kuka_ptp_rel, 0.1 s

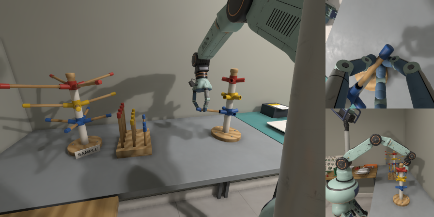R joints 0 46 70 3 80 -4, 511 17 159, -39 5 -92, 92 7 -39, 10, tips 0 -15 148, 9 8 147, -8 7 147. Torso joints 285. Base. Camera -135 334 401, 93 -16 -33, -18 -98 -2

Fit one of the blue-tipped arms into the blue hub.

PTP_REL {A1 0.33, A2 0.02, A3 0.03, A4 -0.08, A5 -0.03, A6 -0.31}
GRIP(0.0)
